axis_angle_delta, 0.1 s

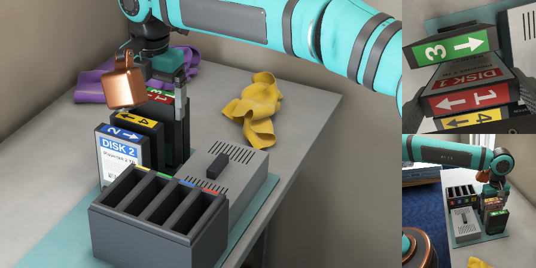R 605 -415 159, -1 0 -100, -93 38 1, 101. Camera 420 631 839, 7 -81 -58, -100 -9 0

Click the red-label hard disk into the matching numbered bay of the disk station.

position: -0.4 0.3 6.0; rotation: -0.09 -0.11 -0.99 2.0; gripper: 9.1
